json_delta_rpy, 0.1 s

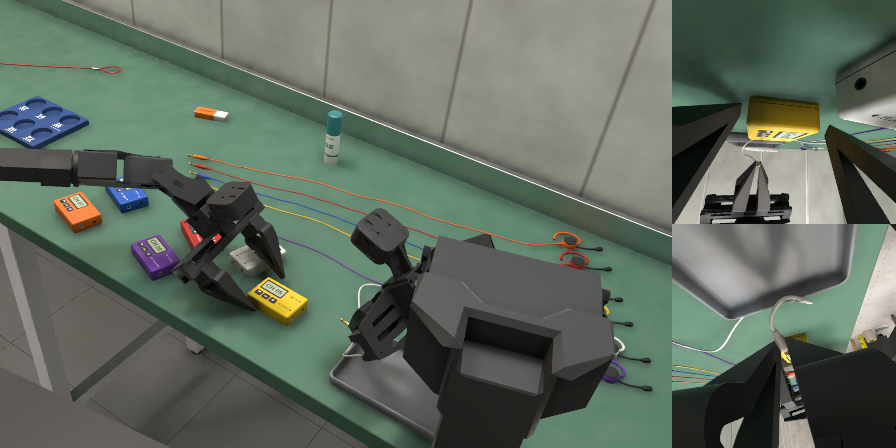R 382 -301 58, 18 64 -74, -97 26 -2, 5. L 419 -155 20, 0 -77 -64, 98 -14 16, 64. Camera -169 -465 659, 74 27 -62, 41 -91 8

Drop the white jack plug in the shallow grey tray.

{"right": {"position": {"x": -2.0, "y": -18.8, "z": -12.7}, "rotation": {"roll": -0.2, "pitch": 0.2, "yaw": -1.0}, "grip": 0.00}, "left": {"position": {"x": -3.1, "y": 5.2, "z": 8.0}, "rotation": {"roll": 0.4, "pitch": 0.3, "yaw": -0.1}}}
